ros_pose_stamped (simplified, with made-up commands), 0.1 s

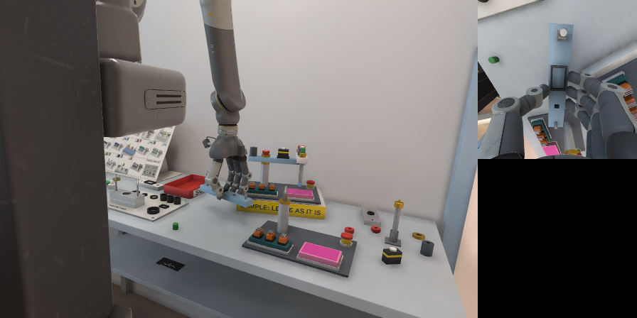R 547 -57 91, 1 -1 -100, 87 -50 2, 29, tips 0 -26 174, 30 25 177, 0 26 177, -30 26 177. Base. Camera -300 -292 385, 95 23 -21, 24 -97 4
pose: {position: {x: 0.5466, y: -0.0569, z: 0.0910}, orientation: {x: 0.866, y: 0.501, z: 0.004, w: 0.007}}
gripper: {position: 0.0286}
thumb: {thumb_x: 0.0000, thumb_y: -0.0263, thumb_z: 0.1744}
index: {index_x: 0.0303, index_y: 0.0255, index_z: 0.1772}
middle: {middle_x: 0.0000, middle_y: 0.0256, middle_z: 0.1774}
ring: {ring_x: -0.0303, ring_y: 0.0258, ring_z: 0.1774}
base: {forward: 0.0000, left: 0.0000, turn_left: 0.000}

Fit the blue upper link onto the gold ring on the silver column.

pose: {position: {x: 0.5410, y: -0.0789, z: 0.1099}, orientation: {x: 0.935, y: 0.354, z: 0.001, w: 0.006}}
gripper: {position: 0.0142}
thumb: {thumb_x: 0.0000, thumb_y: -0.0103, thumb_z: 0.1691}
index: {index_x: 0.0303, index_y: 0.0163, index_z: 0.1746}
middle: {middle_x: 0.0000, middle_y: 0.0161, middle_z: 0.1748}
ring: {ring_x: -0.0303, ring_y: 0.0167, ring_z: 0.1747}
base: {forward: -0.0002, left: 0.0000, turn_left: 0.000}
